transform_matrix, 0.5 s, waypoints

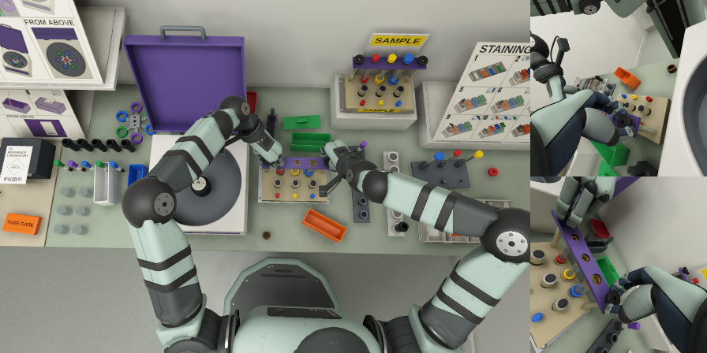R 502 -81 144, -1 -1 -100, 95 32 -2, 20, tips 13 22 104, 20 54 105, 6 55 105, -8 36 46. L 498 86 144, -1 -1 -100, 52 86 -1, 19, tips 15 -22 105, 20 -53 105, 4 -54 105, -8 -36 47. Base. Camera 228 81 1036, 25 1 -97, 4 -100 0
right matrix: -0.322 0.946 -0.014 0.502 0.947 0.322 -0.006 -0.081 -0.001 -0.016 -1.000 0.144; gripper: 0.020; thumb: 0.013 0.022 0.104; index: 0.020 0.054 0.105; middle: 0.006 0.055 0.105; ring: -0.008 0.036 0.046
left matrix: -0.857 0.516 -0.009 0.498 0.516 0.857 -0.009 0.086 0.003 -0.012 -1.000 0.144; gripper: 0.019; thumb: 0.015 -0.022 0.105; index: 0.020 -0.053 0.105; middle: 0.004 -0.054 0.105; ring: -0.008 -0.036 0.047
base: 0.000 0.000 0.000

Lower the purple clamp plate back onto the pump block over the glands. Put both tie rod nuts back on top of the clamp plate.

right matrix: 0.548 0.836 -0.013 0.502 0.836 -0.548 -0.004 -0.081 -0.011 -0.009 -1.000 0.144; gripper: 0.005; thumb: 0.015 0.036 0.100; index: 0.019 0.047 0.103; middle: 0.005 0.047 0.103; ring: -0.008 0.036 0.047
left matrix: -0.118 0.993 -0.009 0.498 0.993 0.118 0.002 0.088 0.003 -0.009 -1.000 0.144; gripper: 0.004; thumb: 0.013 -0.038 0.101; index: 0.019 -0.048 0.103; middle: 0.005 -0.046 0.102; ring: -0.008 -0.035 0.047
